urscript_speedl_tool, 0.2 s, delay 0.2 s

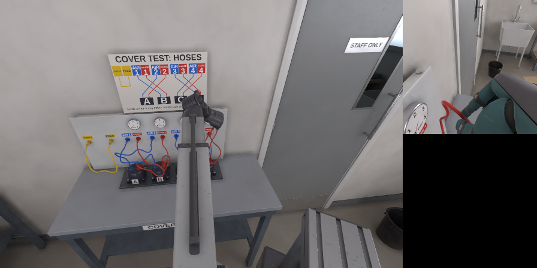R 62 481 782, -7 83 56, 100 8 1, 0, tips 21 40 122, 22 58 122, 7 36 87, -8 32 78, -18 32 71. Base. Head -64 35. Camera 1696, 0 58 82, 100 0 0

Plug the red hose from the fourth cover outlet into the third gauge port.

speedl(in_tool([-0.025, 0.135, 0.000, -0.13, -0.05, -0.24]), a=5)
rq_move(255)
set_thumb([0.000, 0.000, 0.000])
set_index([0.000, 0.000, 0.000])
set_middle([0.000, 0.000, 0.000])
set_ring([0.000, 0.000, 0.000])
set_little([0.000, 0.000, 0.000])
set_base([0.000, 0.000, 0.00])
set_head([0.00, 0.00])
